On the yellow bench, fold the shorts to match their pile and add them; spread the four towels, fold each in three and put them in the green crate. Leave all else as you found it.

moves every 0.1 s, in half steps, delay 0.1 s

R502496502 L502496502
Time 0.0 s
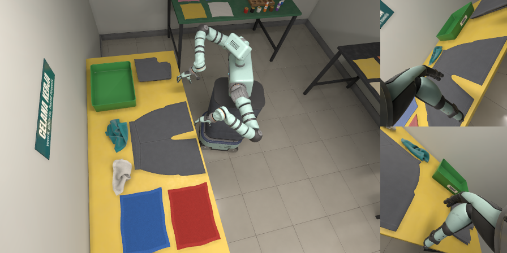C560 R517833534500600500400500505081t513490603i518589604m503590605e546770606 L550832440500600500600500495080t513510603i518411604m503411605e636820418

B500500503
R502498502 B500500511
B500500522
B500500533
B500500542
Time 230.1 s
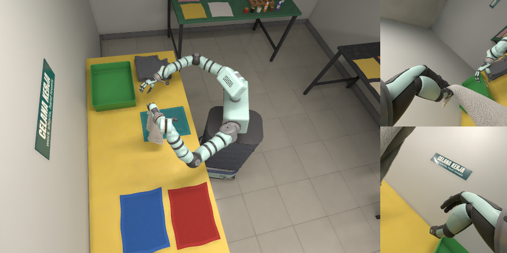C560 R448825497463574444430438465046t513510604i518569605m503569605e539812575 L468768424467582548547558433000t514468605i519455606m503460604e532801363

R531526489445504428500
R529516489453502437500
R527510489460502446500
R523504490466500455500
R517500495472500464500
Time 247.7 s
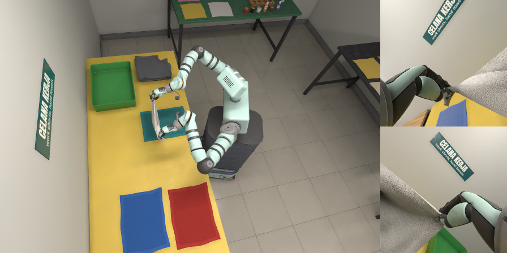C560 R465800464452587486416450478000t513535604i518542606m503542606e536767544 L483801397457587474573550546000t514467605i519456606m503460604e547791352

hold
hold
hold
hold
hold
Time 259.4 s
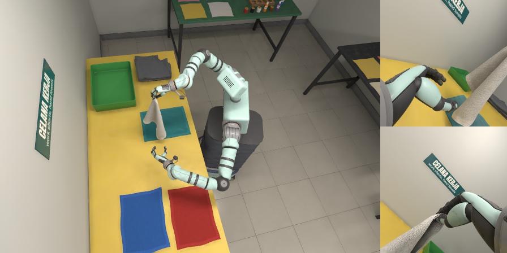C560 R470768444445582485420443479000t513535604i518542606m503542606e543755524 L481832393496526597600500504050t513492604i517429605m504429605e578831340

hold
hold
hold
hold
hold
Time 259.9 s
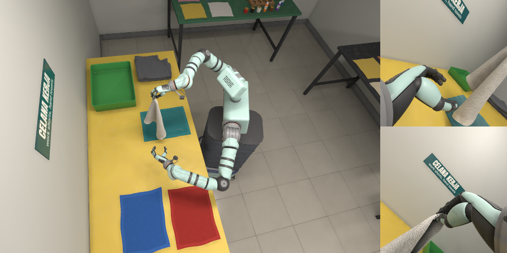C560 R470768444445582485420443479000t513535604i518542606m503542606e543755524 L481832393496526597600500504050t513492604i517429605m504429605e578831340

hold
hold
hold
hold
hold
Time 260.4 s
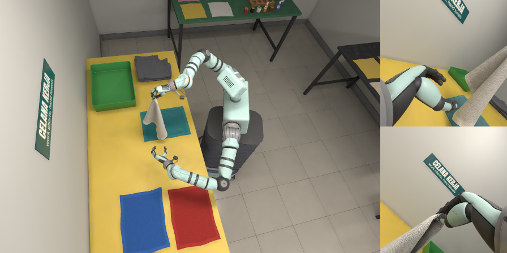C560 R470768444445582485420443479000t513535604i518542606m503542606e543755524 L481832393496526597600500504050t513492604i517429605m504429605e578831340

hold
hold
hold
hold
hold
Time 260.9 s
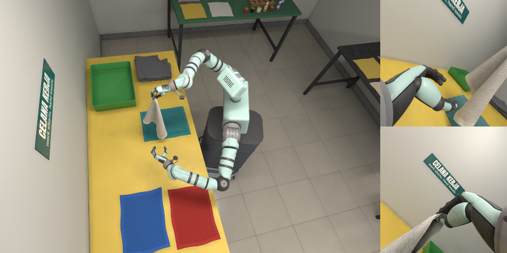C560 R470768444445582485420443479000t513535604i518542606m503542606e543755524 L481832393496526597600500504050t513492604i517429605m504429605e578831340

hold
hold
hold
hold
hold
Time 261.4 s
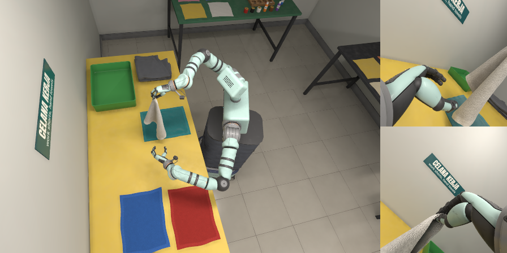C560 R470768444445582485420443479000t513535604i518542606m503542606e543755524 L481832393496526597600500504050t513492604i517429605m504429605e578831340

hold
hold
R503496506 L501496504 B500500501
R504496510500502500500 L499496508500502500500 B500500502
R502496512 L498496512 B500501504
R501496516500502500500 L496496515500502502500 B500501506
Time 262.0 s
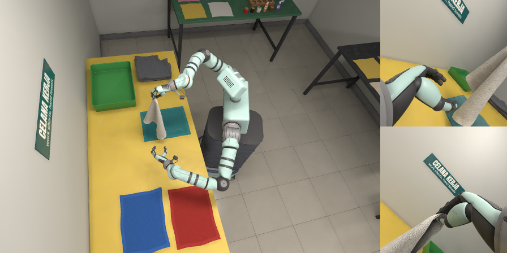C560 R471768444445582486420443479000t513535604i518542606m503542606e543755524 L481832393496526597600500504050t513492604i517429605m504429605e578831340

R501498520500504500500 L495496517500504502500 B500501508
R500498524 L494496523500504500500 B500501510
R498496527500504502500 L491496528500504500500 B499501511
R499496531500506500500 L489496528500504500500 B499501512
R502496534500506500500 L489494530500506500500 B500502514
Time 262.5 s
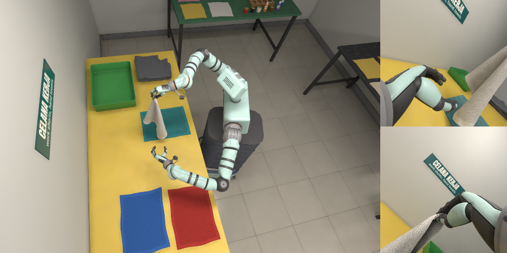C560 R470768444445582486421443479000t513535604i518542606m503542606e541755525 L480832394496525597600500504050t513492604i517429605m504429605e578832339

R498496537500506500500 L488496535500506500500 B500502516
R494498539500508500500 L484498537500506500500 B499502517
R497498543500508500500e506494523 L482496539498506500500 B499502518
R500496547500508500500 L483494543498508500500 B500503519
R498494549500508500500 L483494545500508500500 B500503520
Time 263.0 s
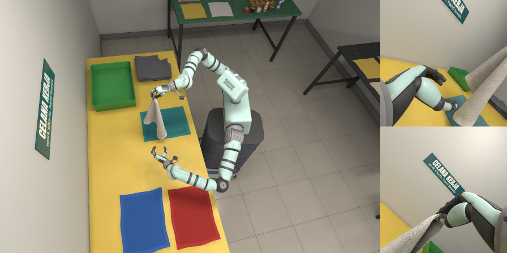C560 R470768444445582486420443479000t513535604i518542606m503542606e539753526 L481832393496526597600500504050t513492604i517429605m504429605e578833338

R494496550500508500500 L479498546500508500500 B499502521
R496498549500510500500 L480498548500508500500 B499502522
R499496553500510500500 L480494552500508500500 B500503522
R497494553500508500500 L480494552500508502500 B500503523
R495498554500510500500 L478498550500508502500 B499503523
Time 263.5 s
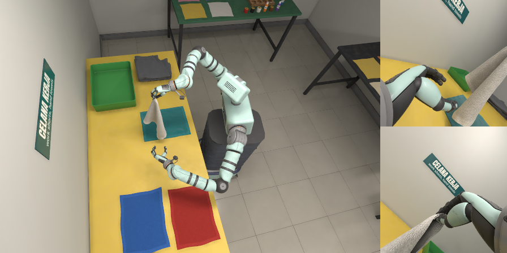C560 R471768444445582486421443479000t513535604i518542606m503542606e535753527 L481832393496525597600500504050t513492604i517429605m504429605e577835338

R495498556500510500500 L476498553500510500500 B499503523
R497494555500510500500 L478496552498510500500 B499503524
R496496558500510500500e509498531 L478496552498508500500 B499503524
R497498555500510500500 L478496552500508500500 B500503523
R497496553500510500500 L478496552500508500500e455498524 B500503523
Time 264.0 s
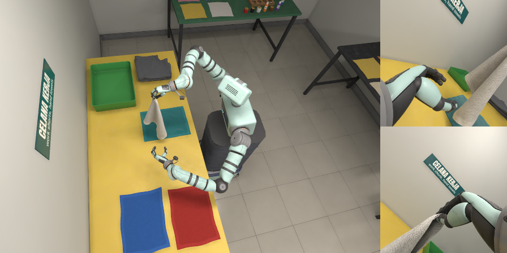C560 R471768444445582485421443479000t513535604i518542606m503542606e532753528 L481832393496526597600500504050t513492604i517429605m504429605e577837338

R493496554500510500500 L476496551500508500500 B499503523
R495496554500508500500 L478496548500508500500 B499502522
R498496551500508500500 L482496550500508500500 B499502522
R496498549500510500500 L482496548500508500500 B499503521
R495498545500508500500 L481496544500508500500 B500503520
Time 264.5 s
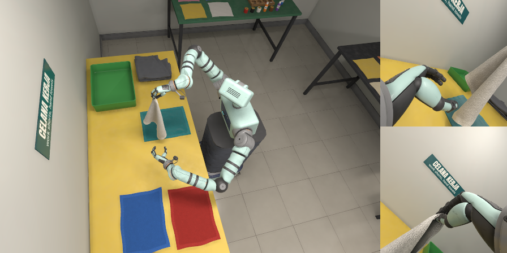C560 R471768444445582485421443479000t513535604i518542606m503542606e529753529 L481832393496525597600500504050t513492604i517429605m504429605e578837339

R497496541500508500500 L483496541498506500500 B500502519
R495498541500508500500 L482498539498506500500 B499502518
R497496541500506500500 L484496537500506500500 B499502516
R500496538500506500500 L488494535500506500500 B500502515
R500496535500506500500 L489496530 B500502514
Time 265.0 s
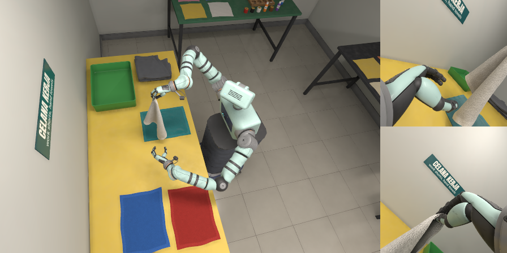C560 R471768443445582485421443479000t513535604i518542606m503542606e526754529 L481832393496526597600500504050t513492604i517429605m504429605e578837341

R496496527500506500500 L488498526500504502500 B500501513
R498496523 L490496524500504502500 B500501511
R500498522500504500500 L491496522500504500500 B500501509
R501498520500504500500 L495496519 B499501507
R500496514 L498496512500502500500 B499501506
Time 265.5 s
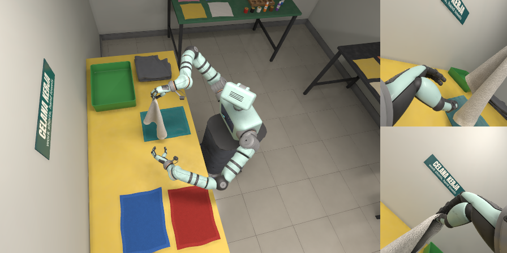C560 R470768443445582485421443479000t513535604i518542606m503542606e524756529 L481832392496526597600500505050t513492604i517429605m504429605e578837343

R502494510500502500500 L499496508 B500501504
R503496506 L499498506 B500500503
hold
hold
hold
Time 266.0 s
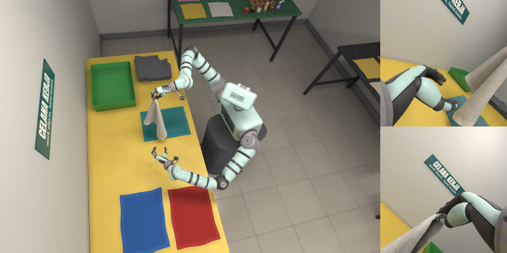C560 R471768443445582485421443478000t513535604i518542606m503542606e524756529 L481832392495525597600500505050t513492604i517429605m504429605e579837343

hold
hold
hold
hold
hold
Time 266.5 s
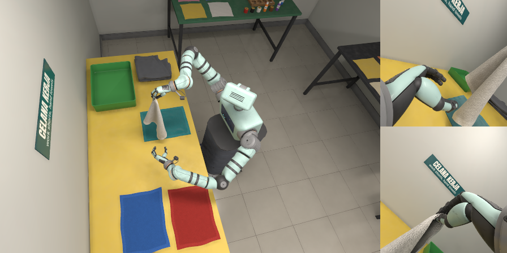C560 R471768443445582485421443478000t513535604i518542606m503542606e524756529 L481832392495525597600500505050t513492604i517429605m504429605e579837343

hold
hold
hold
hold
hold
hold
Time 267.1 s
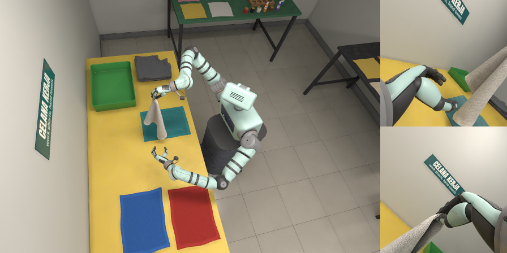C560 R471768443445582485421443478000t513535604i518542606m503542606e524756529 L481832392495525597600500505050t513492604i517429605m504429605e579837343

hold
hold
R504496501500494500500 L504496501
R506496501500486500500 L506496499
R508498501498478500500 L508494499500498500500
R510498500498470500500 L510494498
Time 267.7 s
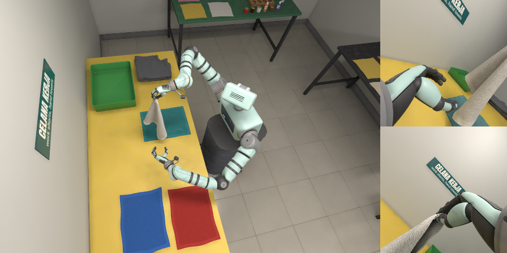C560 R471768443446582481423443473000t513535604i518542605m503542606e524757531 L482832392495525597600500505050t513492604i517429605m504429605e579837343

R512496500500468500500 L510494498500498500500
R512498500498468500500t507540472 L510492496
R510498500498468500500 L510494496500498500500
R510496500498468500500i495471481 L510494496
R510496498498468500500 L510494496500498500500
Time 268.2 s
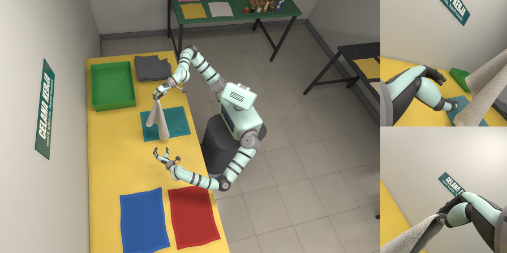C560 R474768442454582465434442451000t513535604i518541605m503542606e523763539 L484831391493525596600500508050t513492604i517429605m504429605e582837341

R510498498498468500500 L510494496
R512496498498470500500 L510494496500498500500
R510496498500470500500 L510494496
R510496498500468500500 L510494496500498500500
R510498498498468500500 L510494496
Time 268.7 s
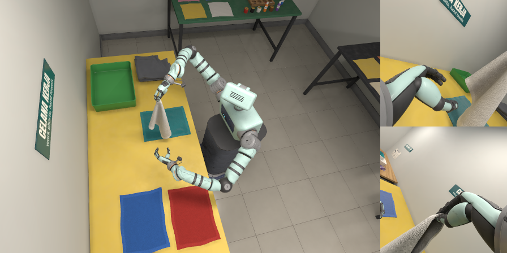C560 R477768441467581452452442435000t513535604i518541605m503542606e523768544 L486830390491526596600500509050t513492604i517429605m504429605e584837339

R510498498498468502500 L510494496500498500500
R510496498498468502500 L508494499
R510496498498468500500 L510494498500498500500
R510498496500468500500e482518489 L510494496
R511498496500468500500e479518483 L509494494500498502500
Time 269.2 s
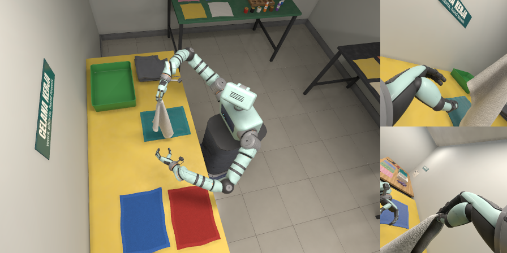C560 R479768440482581443473441424000t513536604i518541605m503541606e520774545 L488830389489526596599499512050t513492604i517429605m504429605e586836337

R511498496498468500500e477522482 L510492496
R510498496498468500500e472528476 L510494496500498500500
R510496496498468502500e466534469 L510494496
R510498496498468502500e466536465 L510494496500498500500
R510498496498468500500e469530463 L510494498
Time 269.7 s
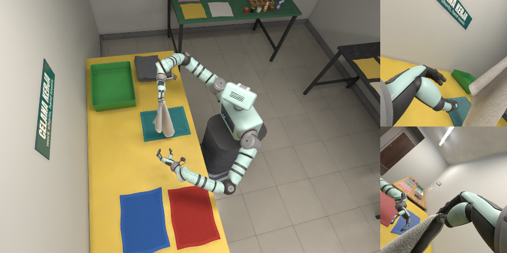C560 R482768439500580440498440420000t513536604i518541605m503541606e514780540 L489829388487526596599500513050t513492604i517429605m504429605e589836336

R511496496500468500500e468530455 L510494498500498500500
R511496494500468500500e466538443 L510494496
R511498494500468500500e465544435 L510494496500498500500
R509498494500468500500e467544426 L510494496
R511496496498468500500e472542420 L510492496
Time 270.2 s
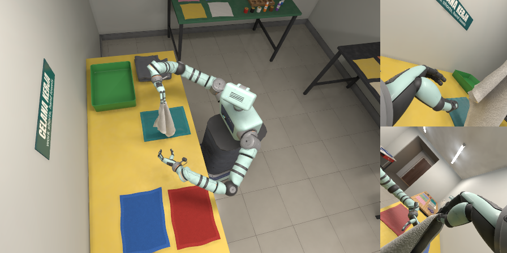C560 R484768437518579442522439424000t513536604i518541605m503541606e506790527 L491828387485526596599500515050t513492604i517429605m504429605e591835334

R511500496498468500500e477540413 L510496496500498500500
R510498496500468500500e486530405 L510494496
R511496496500470500500e493520400 L510494496500498500500
R511496496500476502500e501512411 L508494499
R510498496500482502500e504502430 L508494499
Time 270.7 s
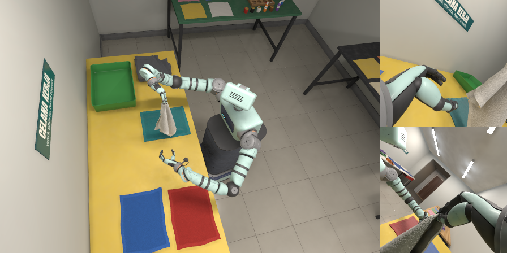C560 R487768437534578448543438434000t513536604i518541605m503541606e501799504 L493827385484526595599500517050t513492604i517429605m504429605e594834332

Re504498461
hold
R503496504
R503498504500498500500
hold
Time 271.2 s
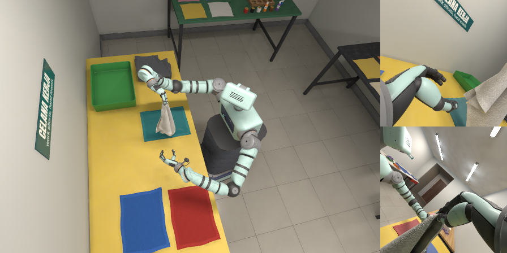C560 R487768436537579451547438437000t513536604i518541605m503541606e502800495 L494827385484526595599500517050t513492604i517429605m504429605e594834332

hold
hold
R504496501
hold
hold
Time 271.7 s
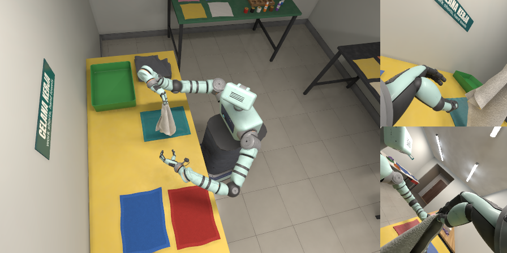C560 R487768436537579451547438437000t513536604i518541605m503541606e502800495 L494827385484525595599500517050t513492604i517429605m504429605e594834332

hold
hold
hold
hold
hold
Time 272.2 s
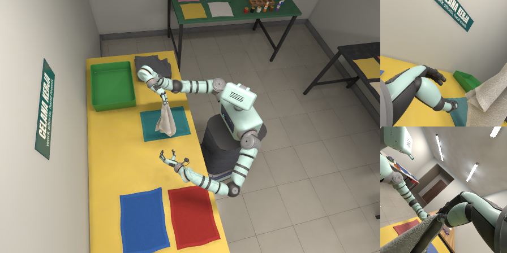C560 R487768436537579451547438437000t513536604i518541605m503541606e502800495 L494827385484525595599500517050t513492604i517429605m504429605e594834332

hold
Ri495471481
hold
hold
hold
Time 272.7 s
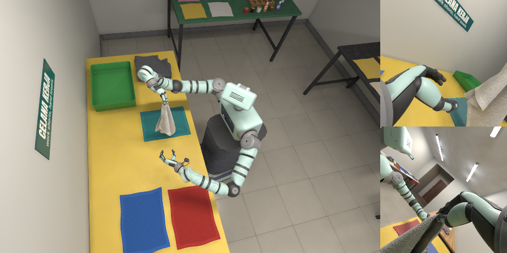C560 R487768436537579451547438437000t513536604i518541605m503541606e502800495 L494827385484525595599500517050t513492604i517429605m504429605e594834332

hold
hold
hold
R504498501
hold
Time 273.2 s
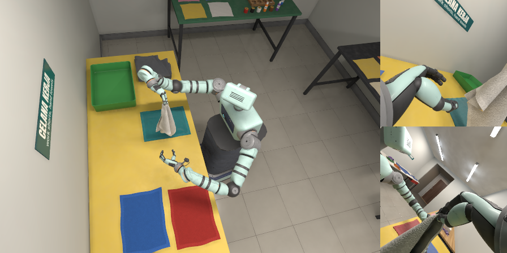C560 R488768436537579451547438437000t513536604i518541605m503541606e502800495 L494827385484525595599500517050t513492604i517429605m504429605e594834332

hold
hold
hold
hold
hold
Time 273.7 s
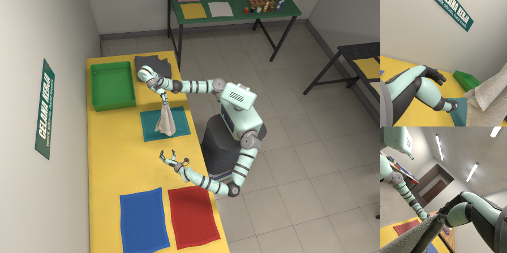C560 R488768436537579451547438437000t513536604i518541605m503541606e502800495 L494827385484525595599500517050t513492604i517429605m504429605e594834332

hold
hold
hold
hold
hold
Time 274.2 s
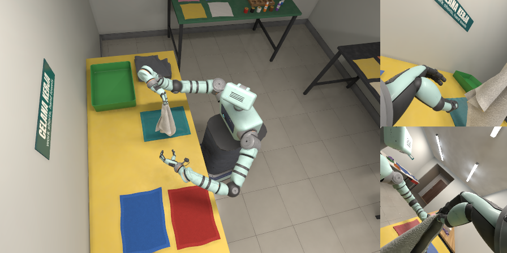C560 R488768436537579451547438437000t513536604i518541605m503541606e502800495 L494827385484525595599500517050t513492604i517429605m504429605e594834332

hold
hold
hold
hold
hold
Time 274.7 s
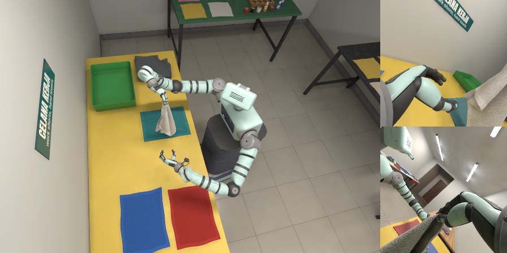C560 R488768436537579451547438437000t513536604i518541605m503541606e502800495 L494827385484525595599500517050t513492604i517429605m504429605e594834332

hold
hold
hold
hold
hold
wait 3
